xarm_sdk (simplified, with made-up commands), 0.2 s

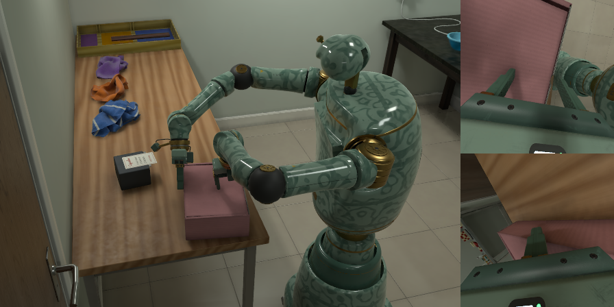R 611 -12 87, 0 59 -81, -1 -81 -59, 0. L 437 8 108, -10 -31 -95, -99 -5 12, 86. Base. Camera 530 1281 1083, -5 -83 -56, -100 6 1
right.set_servo_cartesian([611.2, -11.5, 86.7, -143.8, 0.2, -0.5])
right.set_gripper_position(0)
left.set_servo_cartesian([436.9, 8.1, 108.0, 172.9, -17.6, -85.1])
left.set_gripper_position(668)
base.move(0.0, 0.0, 0.0)

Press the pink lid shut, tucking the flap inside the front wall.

right.set_servo_cartesian([611.1, -11.5, 87.3, -143.8, 0.1, -0.5])
left.set_servo_cartesian([436.5, 8.1, 107.2, 172.4, -17.7, -84.9])
left.set_gripper_position(669)
base.move(0.1, 0.0, 0.0)
